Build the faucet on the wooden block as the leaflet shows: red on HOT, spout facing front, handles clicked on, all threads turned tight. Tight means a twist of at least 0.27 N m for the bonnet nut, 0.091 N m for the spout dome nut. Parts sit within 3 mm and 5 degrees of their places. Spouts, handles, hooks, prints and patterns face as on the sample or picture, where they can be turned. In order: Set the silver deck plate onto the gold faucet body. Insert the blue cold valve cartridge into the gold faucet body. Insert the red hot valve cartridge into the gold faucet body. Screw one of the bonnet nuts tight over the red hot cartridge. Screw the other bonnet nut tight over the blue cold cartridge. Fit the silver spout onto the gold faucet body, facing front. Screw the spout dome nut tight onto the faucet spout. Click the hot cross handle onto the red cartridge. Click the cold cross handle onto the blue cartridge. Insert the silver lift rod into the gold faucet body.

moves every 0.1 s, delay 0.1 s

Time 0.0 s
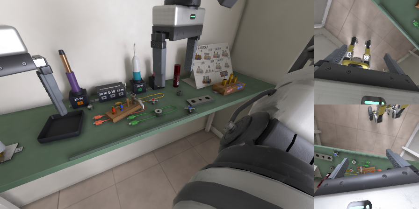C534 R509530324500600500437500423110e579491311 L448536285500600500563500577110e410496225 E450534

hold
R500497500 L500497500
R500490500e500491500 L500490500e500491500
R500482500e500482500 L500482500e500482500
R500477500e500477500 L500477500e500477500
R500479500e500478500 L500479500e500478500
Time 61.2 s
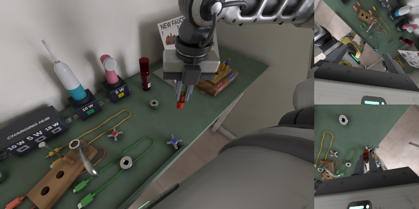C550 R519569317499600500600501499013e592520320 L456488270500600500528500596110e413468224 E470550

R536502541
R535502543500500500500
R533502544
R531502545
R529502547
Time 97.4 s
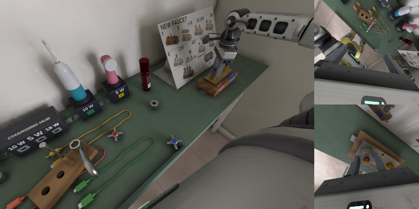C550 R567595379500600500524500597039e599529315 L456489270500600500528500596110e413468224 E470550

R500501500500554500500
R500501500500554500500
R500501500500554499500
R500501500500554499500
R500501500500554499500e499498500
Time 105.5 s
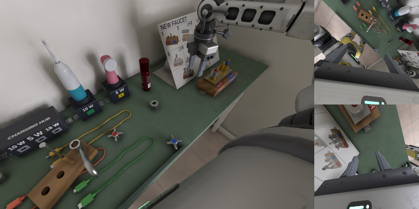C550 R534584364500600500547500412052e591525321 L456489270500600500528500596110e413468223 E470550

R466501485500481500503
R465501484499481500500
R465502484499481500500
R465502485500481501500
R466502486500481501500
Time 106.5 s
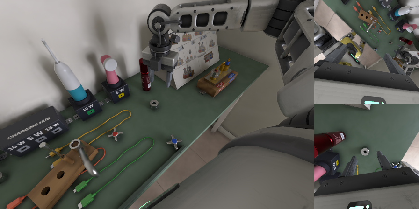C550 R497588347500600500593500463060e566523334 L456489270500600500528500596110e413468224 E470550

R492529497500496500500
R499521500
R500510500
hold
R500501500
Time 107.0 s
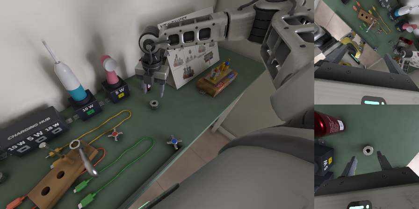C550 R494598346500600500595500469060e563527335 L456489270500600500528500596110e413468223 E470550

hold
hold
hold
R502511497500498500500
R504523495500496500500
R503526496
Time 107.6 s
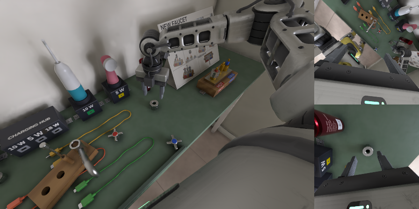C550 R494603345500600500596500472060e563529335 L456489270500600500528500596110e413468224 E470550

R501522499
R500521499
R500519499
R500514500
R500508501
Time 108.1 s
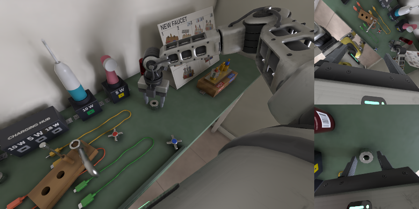C550 R495614344500600500596500472060e562534335 L456489270500600500528500596110e413468223 E470550

hold
hold
R500500500500500500460
R500500500500500500460
R500500500500500500460
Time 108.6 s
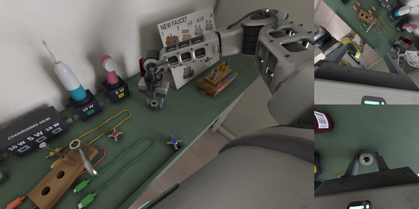C550 R495614345500600500596500473039e562534335 L456489270500600500528500596110e413468223 E470550

R500500500500500500490
R500500500500500500490
R500500500500500500490
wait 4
R501485500500499500500
R504470502500497500500
R515461509500492500500
R527461515500487500500e528482491
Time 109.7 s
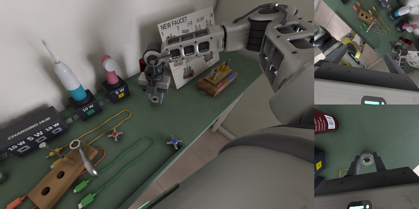C550 R499602347500600500598500481039e566530334 L456489270500600500528500596110e413468224 E470550

R535464520500484501500e531483488
R538469521499482500500
R539470522499481500500
R539470523500480500500
R539472522500480500500
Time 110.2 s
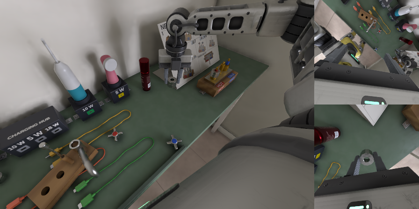C550 R520585359500600499599500515039e583524327 L456489270500600500528500596110e413468224 E470550

R539474522500480500500
R539476522500481500500
R539478522500481500500
R539481522501480500500
R539484522501480500500
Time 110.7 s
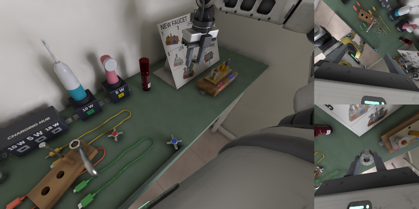C550 R539574369499600500589501545039e592524321 L456489270500600500528500596110e413468223 E470550

R539487522500480500500
R539489523500481499500
R539492523501481499500e502496498
R540494522501480500500
R540497522500480500500
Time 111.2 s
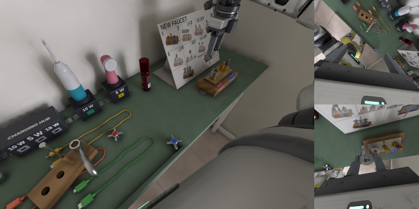C550 R560569382500600500568500574039e594523319 L456489270500600500528500596110e413468223 E470550

R539499522500480500500
R538499522500480500500
R539500522501480500500
R538506522501481500500
R535513520501483499500
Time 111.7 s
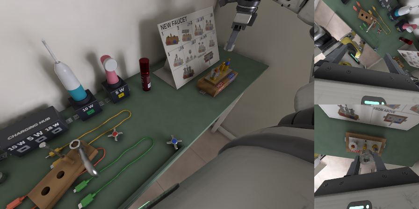C550 R581569393499600500538501593039e589523322 L456489270500600500528500596110e413468224 E470550

R523523513500488499500
R510529506
R502522502
R500510500501499500500
R499503500
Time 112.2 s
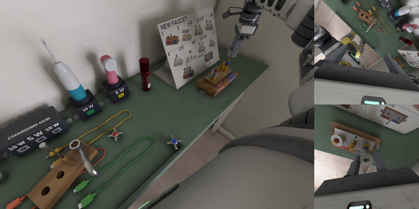C550 R587580397500600500527500596039e586526325 L456489270500600500528500596110e413468223 E470550

R500501500500500500500
hold
hold
hold
R499504499
R498509499
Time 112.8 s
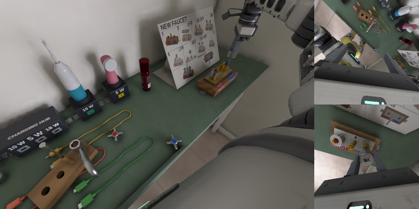C550 R587581397500600500527500596039e586527325 L456489270500600500528500596110e413468223 E470550

R499516499
R500522500
R500522500
R500518500
R500514500
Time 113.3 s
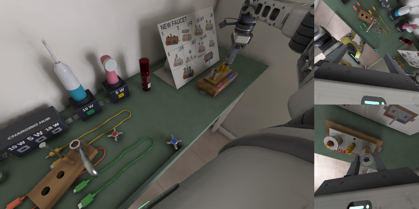C550 R587590397500600499527500596039e586530325 L456489270500600500528500596110e413468223 E470550

R500512500
hold
R500502500
hold
hold
R500501501500523500500
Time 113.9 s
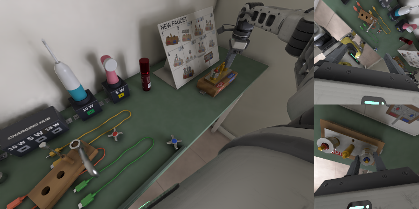C550 R587594397500600500527500596039e586531325 L456489270500600500528500596110e413468224 E470550

R500501501500546500500
R500501501500555499500e500497501
R501501501500555499500
R501501501500555499500
R501501501500556499500
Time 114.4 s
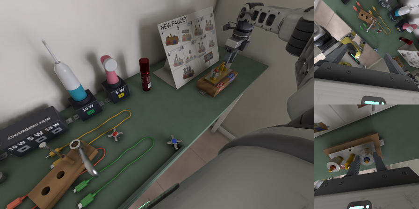C550 R587594397500600500589500545039e586531325 L456489270500600500528500596110e413468224 E470550

R501501500500556499500
R501501500500556499500
R501501500500556499500
R501501500499555499500
R500501500499555499500
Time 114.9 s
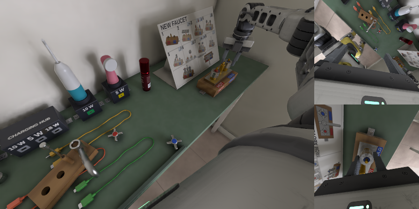C550 R587594397499600500585501447039e586531325 L456489270500600500528500596110e413468224 E470550

R500501500499556499500e499497502
R500501500499556499500
R500501500499556499500
R500501500499556499500
R500501500499555500500
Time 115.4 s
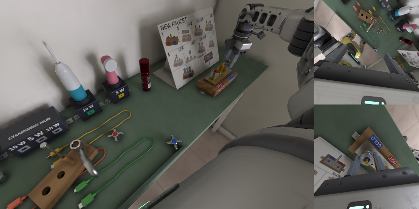C550 R587595397500600501498501400039e587530325 L456489270500600500528500596110e413468224 E470550

R500501500499555500500
R500501500499556500500
R499501500499556500500
R499501500499552500500
R500501500499533500500
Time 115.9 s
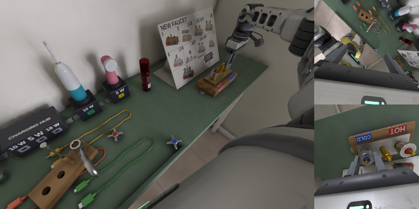C550 R587595396500600500414501449039e587530325 L456489270500600500528500596110e413468224 E470550

hold
hold
R500501501500500501500
hold
R500501501500496500510
R500501501500477501500e498497501 Le500501500
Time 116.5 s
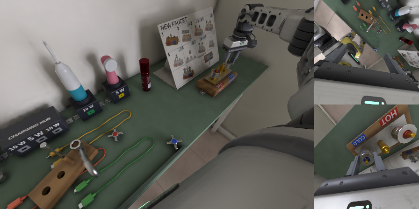C550 R587595397501600500406501465049e587531325 L456489270500600500528500596110e413468224 E470550

R499500500499455501500
R499498500500445501500
R499499500500444500500
R500500500500443500500
R500500500500443500500
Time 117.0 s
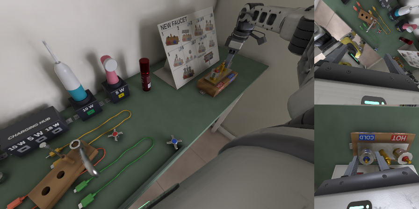C550 R587595397500600500462500407049e586530325 L456489270500600500528500596110e413468224 E470550

R501500500500443500500
R500500500500443500500
R500500500500444501500
R500500500500444501500
R500500500500443500500
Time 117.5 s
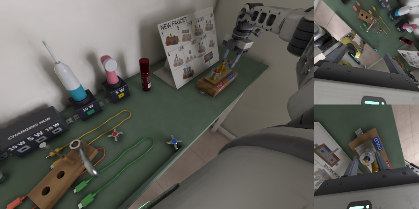C550 R587595397500600500561500421049e586531325 L456489270500600500528500596110e413468224 E470550

R500500500500443500500
R500500500500443500500
R500500500500443500500e501498500
R500500500500444500500
R500500500500444501500
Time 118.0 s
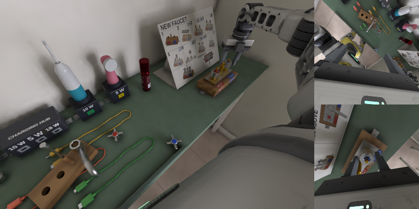C550 R587595397500600500597500523049e586531325 L456489270500600500528500596110e413468223 E470550

R500500500500443501500
R500500500500443500500
R500500500500443500500
R500500500500451500500
R500500500500490500500
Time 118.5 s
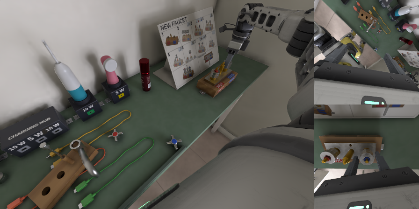C550 R587595397500600500539500592049e587531325 L456489270500600500528500596110e413468224 E470550

R500500500500531500460
R500501500500552500460
R500501500500557500462e500497501
R500501500500557500500
R500500500500557500500
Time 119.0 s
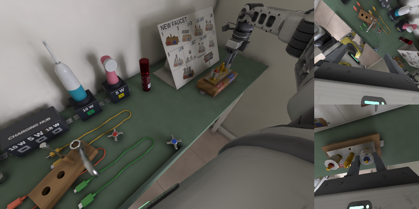C550 R587595397500600500586500550038e586531325 L456489270500600500528500596110e412468224 E470550

R500500500500557500500
R500500500500557500500
R500500500500556499500
R500500500500556499500
R500500500500557499500
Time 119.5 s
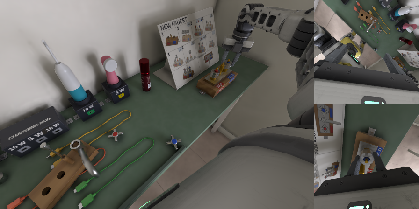C550 R587595397500600500587500451038e587531325 L456489270500600500528500596110e412468223 E470550

R500500500499557499500
R500500500499557499500e499497502
R499500500499557499500
R499500500499557499500
R500500500499556500500
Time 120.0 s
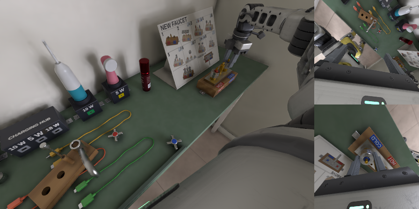C550 R587595397500600501490501400038e587530325 L456489270500600500528500596110e412468224 E470550

R500500500499556500500
R500500500499557500500
R499500500499557500500
R499500500499553500500
R499500500499533500500
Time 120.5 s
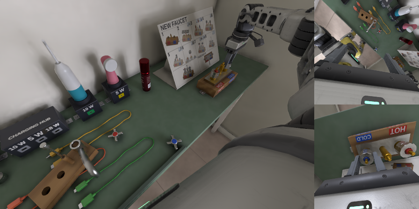C550 R587595397500600501410500456038e587531325 L456489270500600500528500596110e413468224 E470550

R500500500499512500500
hold
hold
R499500500499477500511e498497501 Le500501500
R499500500499453500500
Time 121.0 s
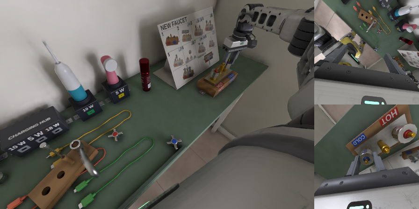C550 R587595397500600500407500463038e587530325 L456489270500600500528500596110e413468224 E470550

R500500500499443500500
R501501499499444500500
R501500499500444500500
R500500500500443501500
R500500500500443501500
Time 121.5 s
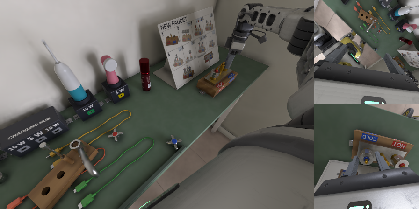C550 R587595396500600500493500400049e586530325 L456489270500600500528500596110e413468224 E470550

R499500500500443500500
R500500500500443500500
R500500500500443500500
R500500500500444500500
R501500500500444500500e501498500
